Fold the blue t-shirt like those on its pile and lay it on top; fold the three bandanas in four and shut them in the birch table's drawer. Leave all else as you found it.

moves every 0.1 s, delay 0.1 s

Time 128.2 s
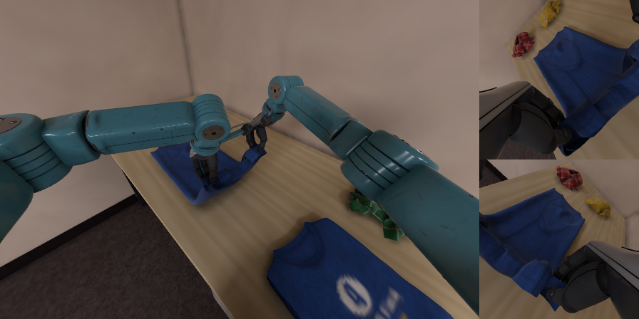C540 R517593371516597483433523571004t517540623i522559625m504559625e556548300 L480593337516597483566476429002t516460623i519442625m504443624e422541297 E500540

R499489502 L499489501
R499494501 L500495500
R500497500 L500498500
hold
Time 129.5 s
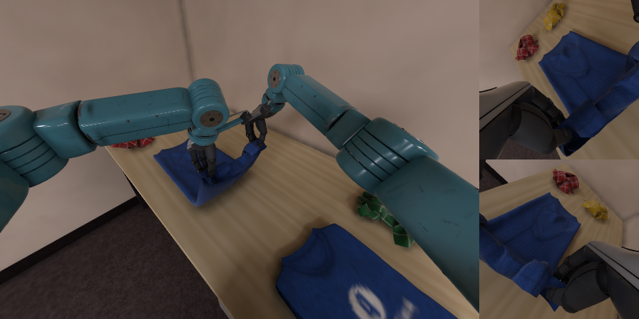C540 R517590372516597483433523571004t517540623i522559625m504559625e553546300 L480590337516597482566476429002t516460623i519442625m504443624e422540298 E500540

B542539499
B545542499
B547544500
B548545500
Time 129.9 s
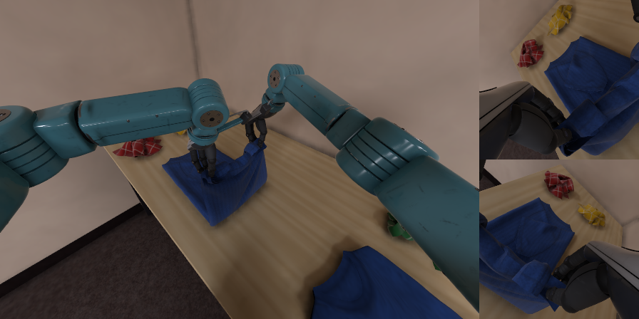C540 R517590372516597483433524571004t517540623i522559625m504559625e554546300 L480590337516597482566476429002t516460623i519442625m504443624e422540297 E500540

B547544500
B544541499
B539537499
B534532500
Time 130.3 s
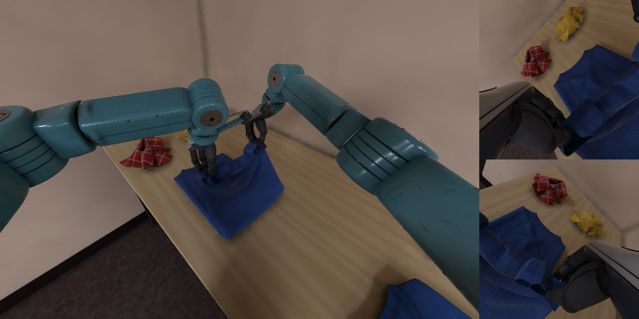C540 R517590372516597482433524571004t517540623i522559625m504559625e554545299 L480590337516597482566476429002t516460623i519442625m504443624e423540297 E500540

B528526500
B520519500
B512511500
hold
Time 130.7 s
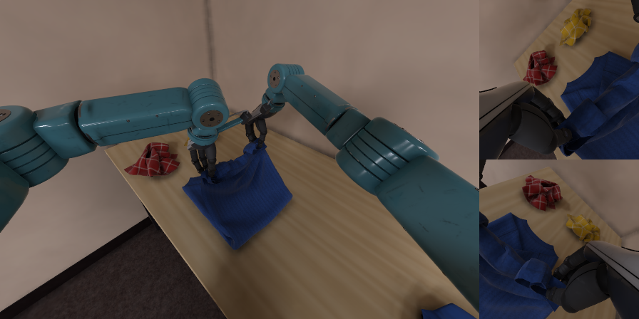C540 R517590372516597482433524571004t517540623i522559625m504559625e554545299 L480590337516597482566476429002t516460623i519442625m504443624e423540297 E500540

L501499499
hold
hold
hold
